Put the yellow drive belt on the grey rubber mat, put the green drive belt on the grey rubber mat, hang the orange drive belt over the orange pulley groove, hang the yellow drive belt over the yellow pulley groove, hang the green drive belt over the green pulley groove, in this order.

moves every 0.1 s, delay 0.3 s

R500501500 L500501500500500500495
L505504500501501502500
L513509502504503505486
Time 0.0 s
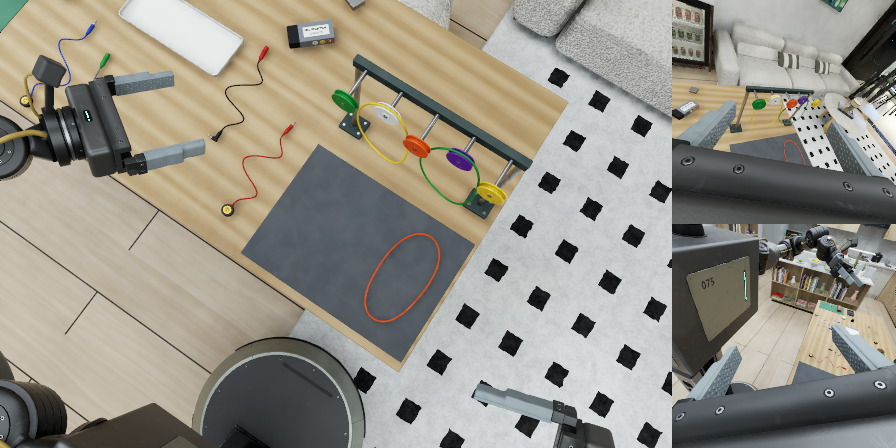C579 R533647221408529528516464592110e608675154 L452660320587535535544478413110e333656285

L523515504507506509500
L533520506509508512491
L538523507510509514500
L541525506511510516491
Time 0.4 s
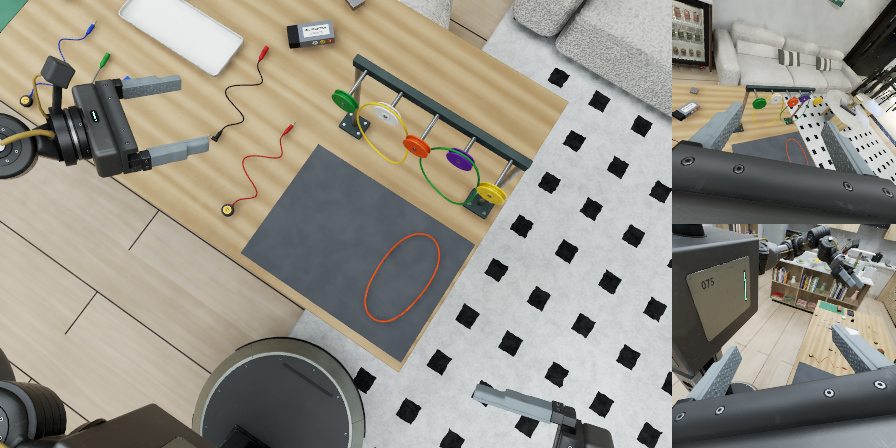C579 R532647221408529528516464592110e608675154 L456662320586538534542484411096e338658290

L540525506512510516500
L541524506512510516491
L540525506512510516500
L540525506512510516491
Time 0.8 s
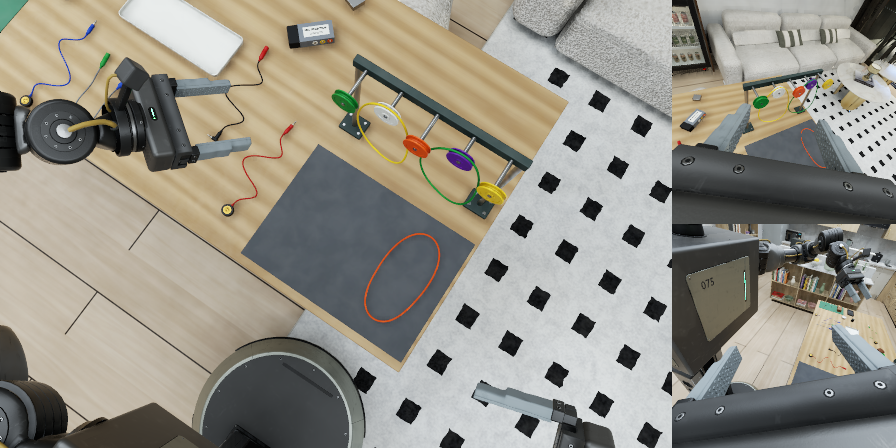C579 R533647221408529528516464592110e608675154 L470670323582550529531504405078e357660305

L540525506512510516500
L540526506511509516491e557487517
Re500497502 L540525506511509515500e554482512
L540525505512510516491e553478509
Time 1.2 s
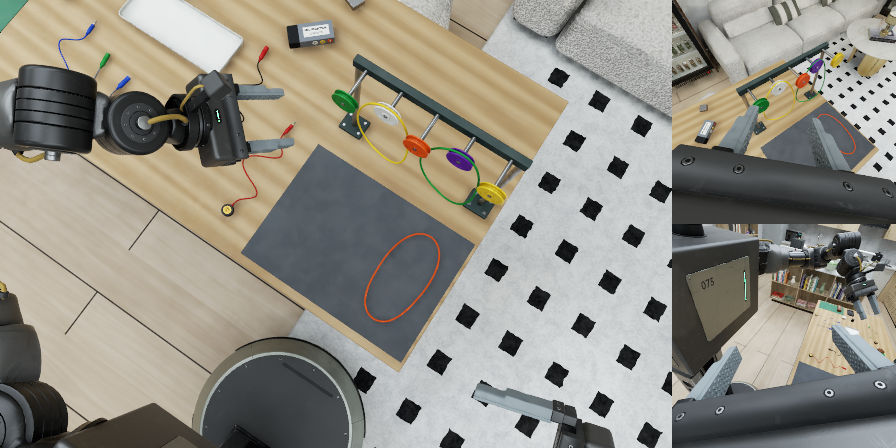C579 R532647221408529528516464592110e608675154 L483678325575560527518521404060e372660312

L539526506512510516500e554480506
L539524507512510516491e555482503
L539526507512510515500e556480499
L537527507512510515493e554480496
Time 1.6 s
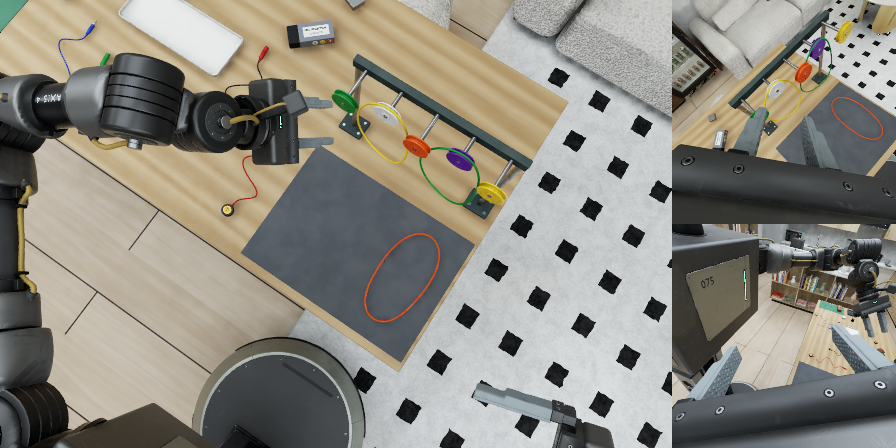C579 R532647221408529528516464592110e608674154 L500688327564571528497539408042e398654318

L537527508512510515500e555482493
L535529509512509515500
R500502499 L531532510511509515500
L527532512511509514500
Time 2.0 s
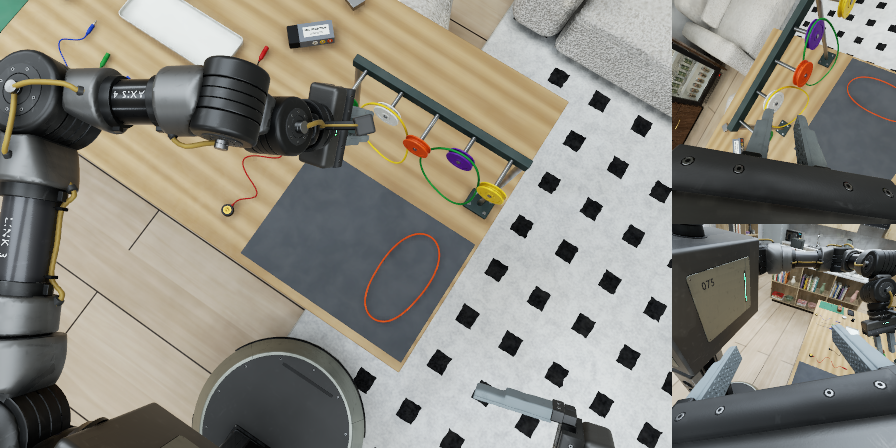C579 R533647221408529528516464592110e608675154 L515698330553579532476550417026e418649317

L520528511509508512500
L513522508507505508500
L507513505504503505500
L502507502
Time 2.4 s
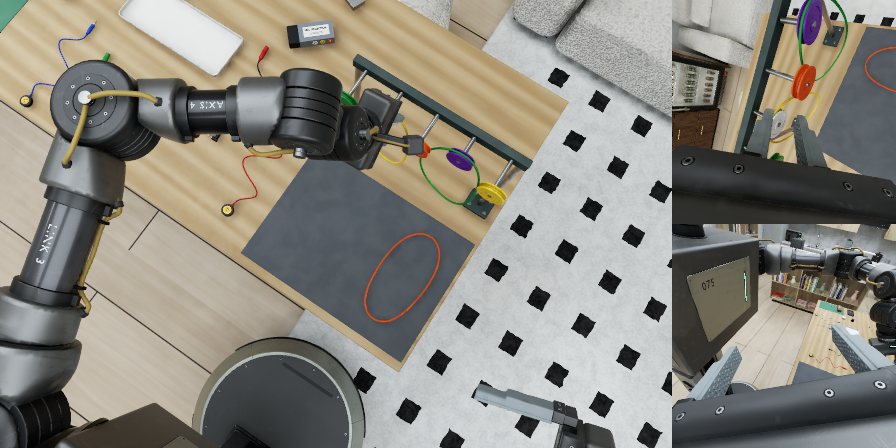C579 R533648221408529528516464592110e608675154 L525709334542583538457555428026e436650313

hold
hold
hold
hold
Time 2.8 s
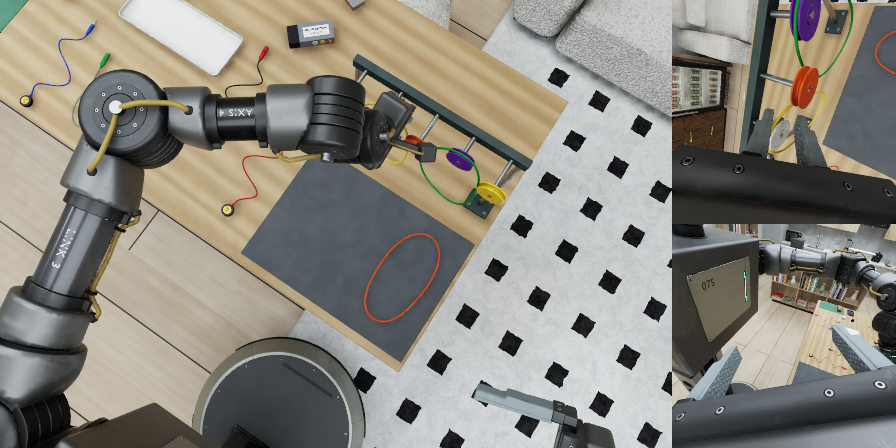C579 R532647221408529528516464592110e608675154 L527712335539583539453555431026e440650312

hold
L500502500
hold
hold
L500502500
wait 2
L503507503
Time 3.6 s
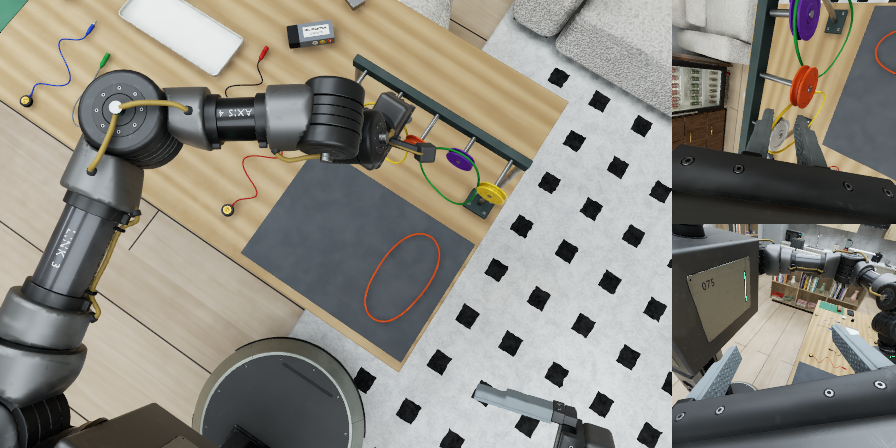C579 R533647221408529528516464592110e608675154 L527712335540583539453555431026e439651312

L506513506
L508517507
L507514506
L504509504
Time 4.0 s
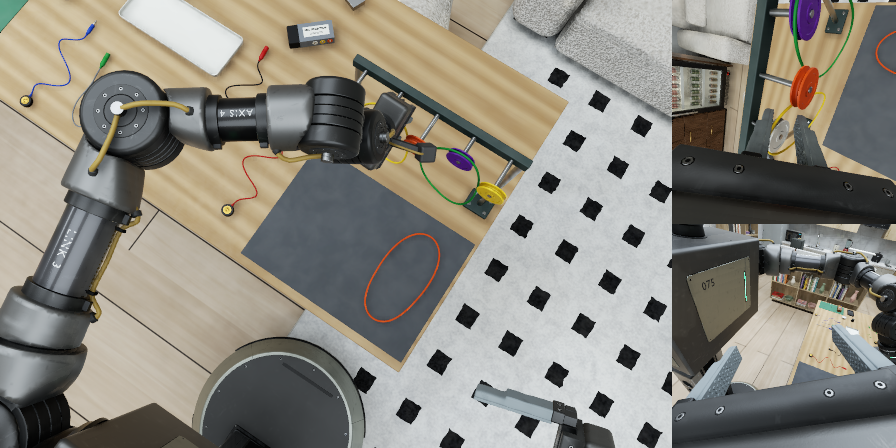C579 R532647221408529528516464592110e608675154 L528715336539583539453555431026e440652311

hold
hold
L500501500500500500496
hold
